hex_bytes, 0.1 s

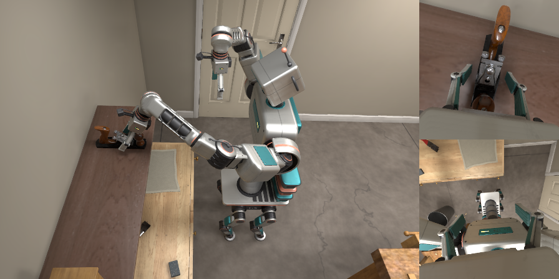R 86 845 1038, 1 100 3, -16 -3 99, 130. L -322 972 807, -53 85 -1, -3 0 100, 91. Camera 1474, 5 76 65, 100 -6 0

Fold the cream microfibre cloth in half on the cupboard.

85D8408D87CE7D76DE25C81A7FB78F800800800548
